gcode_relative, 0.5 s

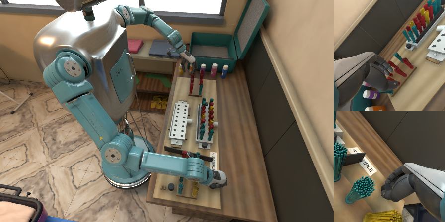R 599 -334 838, 0 0 -100, 98 22 0, 21, tips 15 28 124, 21 63 125, 4 65 125. L 418 316 955, 0 0 -100, -98 20 0, 31, tips 15 -24 125, 21 -70 125, 4 -70 125. Base. Camera 454 -644 1628, -12 66 -74, 98 17 -1

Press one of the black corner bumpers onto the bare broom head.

T1 G91 G1 X-0.7 Y2.3 Z26.2 A0.0 B0.0 C0.0 S3.2
T1 M100 (thumb) 1.9 13.0 -6.5
T1 M100 (index) -0.4 -10.7 -4.0
T1 M100 (middle) 0.8 -6.9 -2.3
T2 G91 G1 X0.0 Y0.0 Z0.0 A0.0 B0.0 C0.0 S30.4
